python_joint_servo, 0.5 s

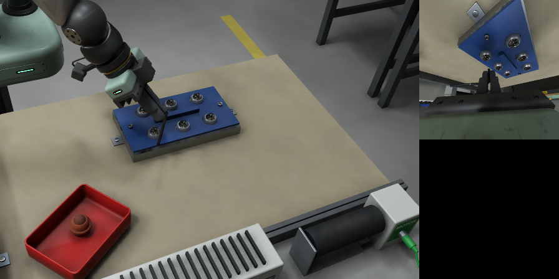R joints 8 28 44 119 -13 7 -18, 492 319 87, 32 50 -80, -85 53 -1, 4. Torso joints 482. Camera 1154 51 751, -60 36 -71, 42 90 9
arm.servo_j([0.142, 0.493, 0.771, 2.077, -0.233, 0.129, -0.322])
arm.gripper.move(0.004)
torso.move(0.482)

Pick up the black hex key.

arm.servo_j([0.679, 0.937, 1.283, 2.062, -0.289, 0.389, -1.012])
arm.gripper.move(0.000)
